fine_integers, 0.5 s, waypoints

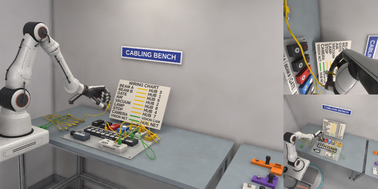R 663 -148 163, 27 -76 -60, 96 25 13, 0, tips 25 50 154, 27 79 156, 9 64 89, -15 62 79, -32 60 72. Base. Camera -794 -1199 671, 85 47 -22, 50 -87 6
66308,-14797,16281,14509,17481,-5778,13,2459,5006,15434,2669,7877,15628,948,6420,8892,-1474,6165,7878,-3184,5996,7193,0,0,0

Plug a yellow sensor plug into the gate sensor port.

66102,-19088,11070,12840,18103,-7019,0,2846,7350,14185,3074,5755,14254,948,6398,8816,-1501,6204,7822,-3120,5987,7228,-2,-4,-1
